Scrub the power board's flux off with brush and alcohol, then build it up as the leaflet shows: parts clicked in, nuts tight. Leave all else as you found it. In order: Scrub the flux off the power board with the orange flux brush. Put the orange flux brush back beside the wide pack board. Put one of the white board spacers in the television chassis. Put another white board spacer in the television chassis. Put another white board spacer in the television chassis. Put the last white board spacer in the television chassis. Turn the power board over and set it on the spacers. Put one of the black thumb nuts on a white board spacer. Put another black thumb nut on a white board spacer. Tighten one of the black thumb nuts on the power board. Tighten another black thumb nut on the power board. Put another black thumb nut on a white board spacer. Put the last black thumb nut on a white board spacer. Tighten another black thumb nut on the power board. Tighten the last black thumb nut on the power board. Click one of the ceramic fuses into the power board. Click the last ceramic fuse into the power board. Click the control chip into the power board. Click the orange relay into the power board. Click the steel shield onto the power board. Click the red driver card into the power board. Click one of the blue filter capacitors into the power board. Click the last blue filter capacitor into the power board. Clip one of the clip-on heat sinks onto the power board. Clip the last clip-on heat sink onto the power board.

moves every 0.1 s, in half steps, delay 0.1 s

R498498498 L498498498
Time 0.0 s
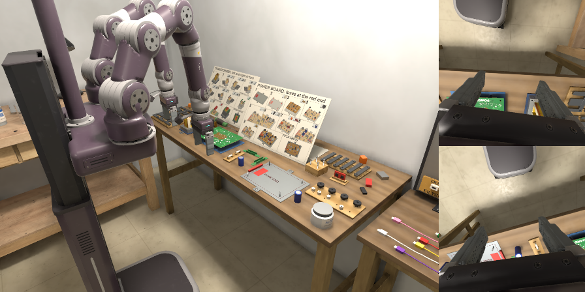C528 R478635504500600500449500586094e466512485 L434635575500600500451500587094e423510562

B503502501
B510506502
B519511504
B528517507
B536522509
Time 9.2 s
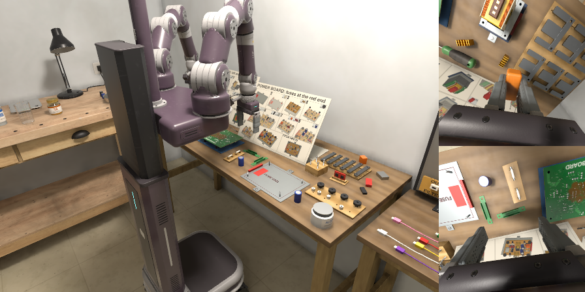C528 R528635540500600500440500580094e520512516 L462632649500600500418500557023e452519604

B481433499
B480433499
B480432499
B481433499
B482435499
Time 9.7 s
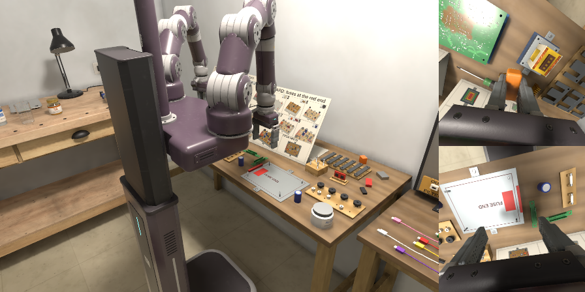C528 R543635500500600500440500580094e533512480 L477632609500600500418500557023e466520568

B482439499
B483443500
B485447500
B486451499
B487456499
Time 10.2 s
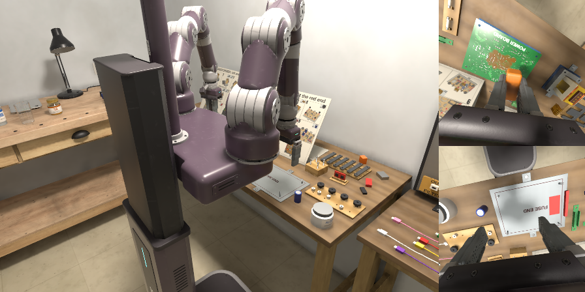C528 R553635472500600500440500580094e545512449 L488632582500600500418500557023e478520538

B489463499
B491469500
B493476500
B496483500
B498491500
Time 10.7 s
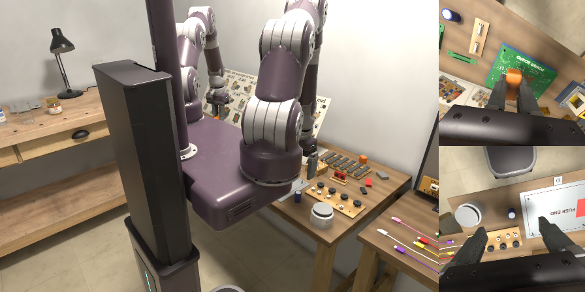C528 R560635455500600500440500580094e550512434 L495632564500600500418500557023e484520523

hold
hold
hold
hold
hold
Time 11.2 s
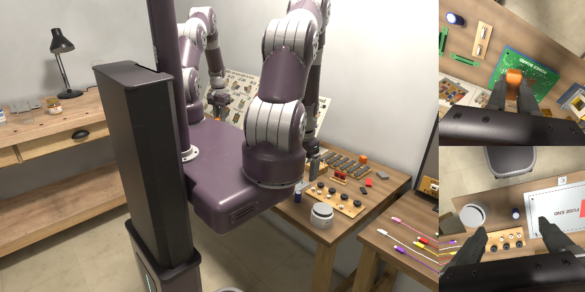C528 R560635454500600500440500580094e551512433 L495632564500600500418500557023e484520522

hold
hold
hold
R509498471500502500500 L515500474500506500500
R521496441500504500500 L532500447500512500500
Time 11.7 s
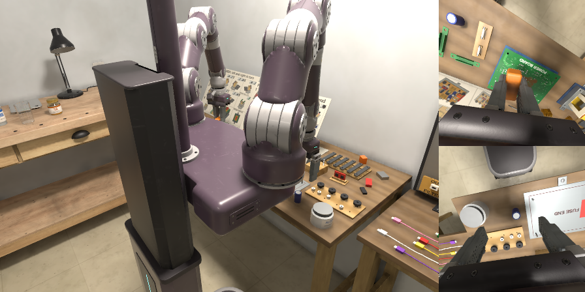C528 R561635452500600500441500580094e552512432 L496632561500600500419500559023e485519521

R531496416500506500500 L548500425500516500500
R536494401500506500500 L556504412500518500500
R537494395500508500500 L559506407500520500500
R537494395500508500500 L559506407498520498500
R537496397500508500500e540494424 L559504409498520498500e523494484
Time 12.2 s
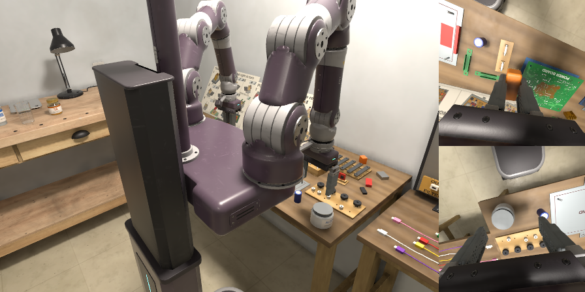C528 R570634429500600501445500584094e563508418 L509634541500600501429499570023e496514512

R537494397500508500500 L559506407498520498500e552492458
R539492397500510502500 L559506407500520500500
R541492396500510502500 L561504405500520500500
R544492398498510500500 L561504407498520498500
R544490398498512500500 L559506407498520498500
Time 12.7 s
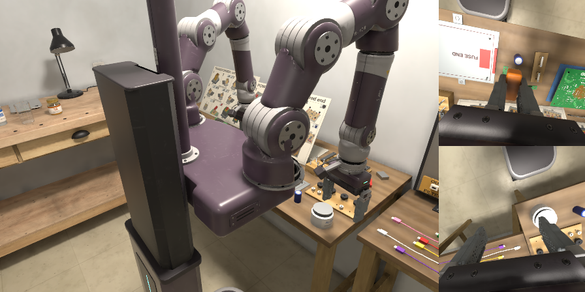C528 R580634400499600501452499588094e575507395 L525635516500600501444499583023e511512498

R542488398498512500500 L557506407498520500500
R544490398496512499500 L561506409498520500500
R544490398496514497500 L561506409498520498500
R542490400498512500500 L559506409498520498500
R537490417498510500500 L557506408498520498500
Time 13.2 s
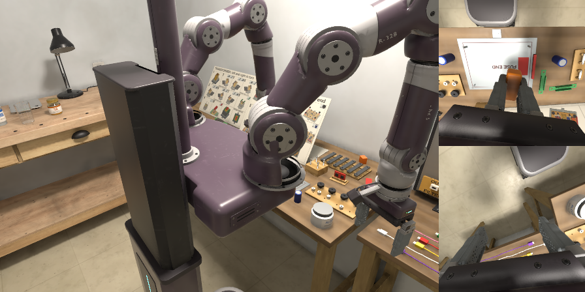C528 R590633372500600501463499593094e583507370 L541638491500600501460499592023e524514480

R531490438498508500500 L559506407498520500500
R518490467 L559506409498520500500
R508492489 L558508411498520498500
R502494498 L558508411498518498500
L559506409498518498500
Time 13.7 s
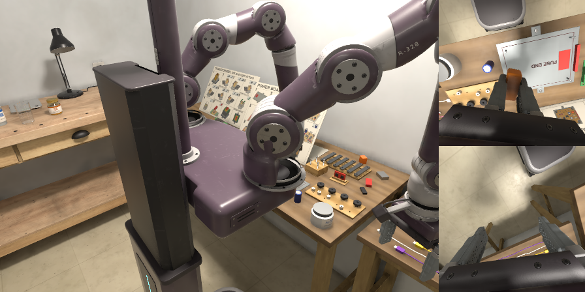C528 R595632361500600500467500594094e583506364 L557640465500600501478499598023e532518461

L561504407498520498500
L561506407498520500500
L559506409498520500500
L556508414498518498500
L539516438498512498500
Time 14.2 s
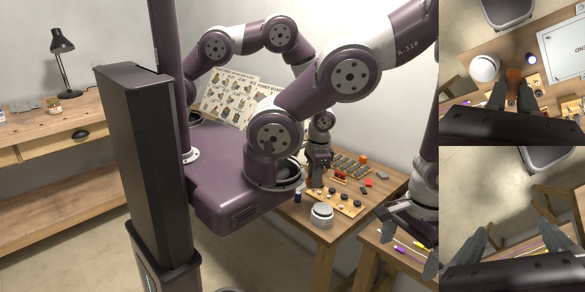C528 R595632361500600500467500594094e583506364 L573642440500600501497499600023e537526445

L523524463498508498500
L511518486
L503504496
L498498500498500500500
hold
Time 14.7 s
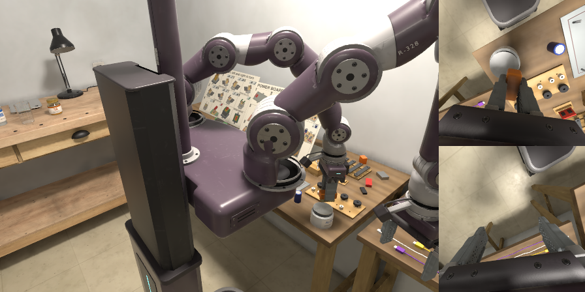C528 R595632361500600500467500594094e583506364 L578646433501600500502500600023e539531442

hold
hold
hold
R496496501 L495498503
hold
R496496501
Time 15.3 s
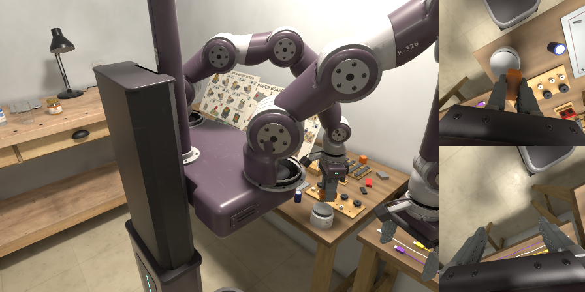C528 R595632361500600500467500594094e583506365 L578646433501600500502500600023e539531442

hold
hold
L496484497500492500500
L491470492500482500500
L485478483500466500500
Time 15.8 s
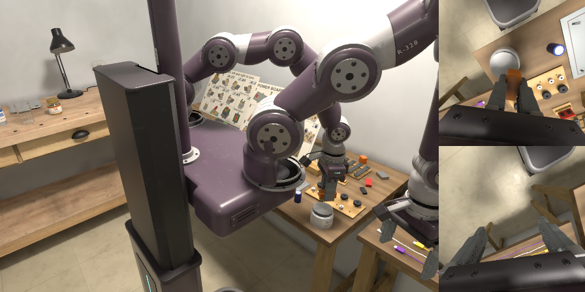C528 R595632361500600500467500594094e583506365 L578644433501600500497500600023e538528442

L480496478500452500500
L483514481500460500500
L488524488500478500500
L494516497500490500500
L498504502
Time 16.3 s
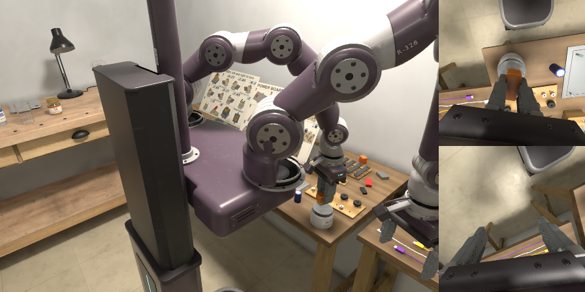C528 R595632361500600500467500594094e583506365 L574646428501600501467500595023e538530439

hold
hold
L496498499
L496502499
L496508499
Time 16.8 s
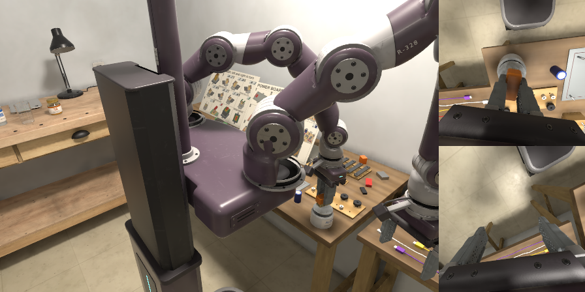C528 R595632361500600500467500594094e583506365 L574646428501600501467500594023e538530439

L498510500
L498508502
L498508502
L498510500
L498510500
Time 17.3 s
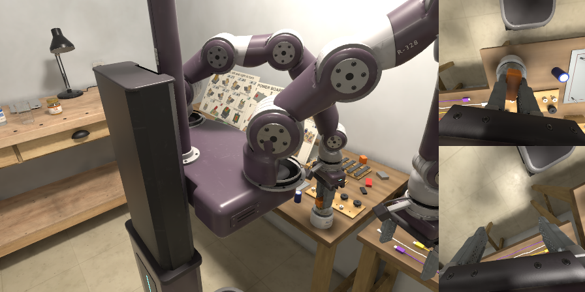C528 R595632361500600500467500594094e583506365 L574649428501600501467500594023e539533438

L498508500
L498510502
L498516502
L498498500500500500500
hold
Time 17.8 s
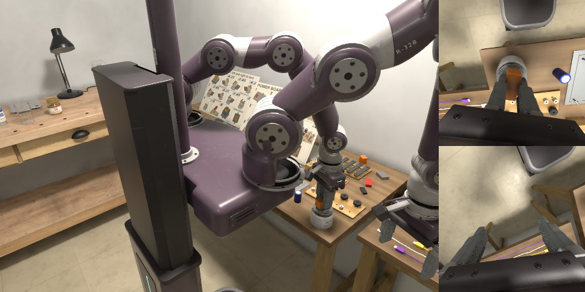C528 R595632361500600500467500594094e583506365 L574650428500600500467500594023e539534438

L500500502500500498500
hold
hold
hold
L487480502
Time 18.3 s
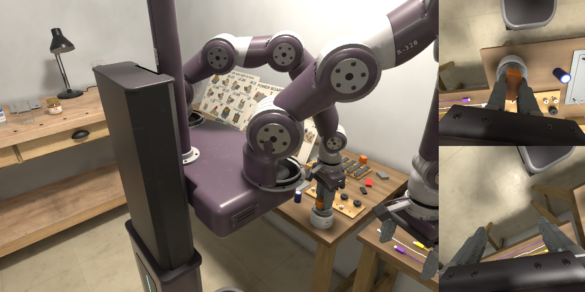C528 R595632361500600500467500594094e583506365 L574650428501600500467500594023e539533438

L475464506
L449470513
L424486519
L428492518
L447494513
